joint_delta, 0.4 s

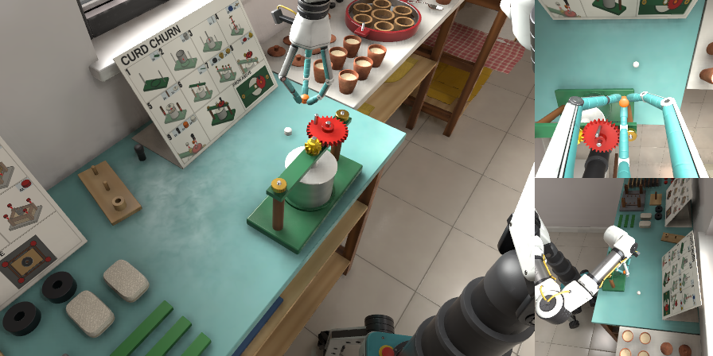R joints 64 86 -62 114 -92 91 -5, 388 -402 981, 1 -1 -100, -85 -52 -1, 12, tips 0 -12 198, 10 6 199, -12 7 199. Torso joints 389. Base. Camera 370 333 1556, 9 -64 -76, -99 -14 0

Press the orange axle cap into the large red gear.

R526488537640547559618488t500513495i481491492m521488491 B500500500
